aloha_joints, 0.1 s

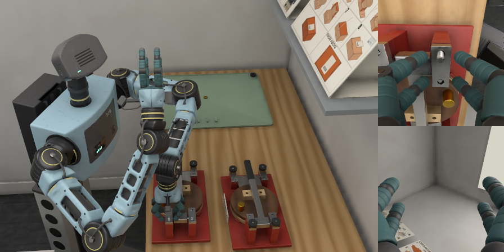R joints 65 28 -25 112 -1 29 120, 350 -69 680, -25 60 76, 29 -70 66, 99, tips 19 -58 131, 19 58 131, -19 58 131, -19 -58 131. L joints 97 -1 -100 87 97 -81 110, 391 -97 109, 0 0 -100, -92 -39 0, 30, tips 19 23 131, 19 -23 131, -19 -23 131, -19 23 131. Torso joints 730. Base. Camera 806 -1008 1282, -27 73 -63, 94 35 0
[1.690, -0.018, -1.738, 1.517, 1.692, -1.406, 1.919, 0.27, 0.019, 0.023, 0.131, 0.019, -0.023, 0.131, -0.019, -0.023, 0.131, -0.019, 0.023, 0.131, 1.136, 0.481, -0.444, 1.948, -0.015, 0.498, 2.092, 0.89, 0.019, -0.058, 0.131, 0.019, 0.058, 0.131, -0.019, 0.058, 0.131, -0.019, -0.058, 0.131, 0.730, 0.000, 0.000, 0.000]

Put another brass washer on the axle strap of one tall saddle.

[1.746, 0.031, -1.715, 1.570, 1.741, -1.432, 1.953, 0.20, 0.019, 0.020, 0.131, 0.019, -0.020, 0.131, -0.019, -0.020, 0.131, -0.019, 0.021, 0.131, 1.135, 0.481, -0.444, 1.949, -0.015, 0.498, 2.091, 0.89, 0.019, -0.058, 0.131, 0.019, 0.058, 0.131, -0.019, 0.057, 0.131, -0.019, -0.058, 0.131, 0.730, 0.000, 0.000, 0.000]
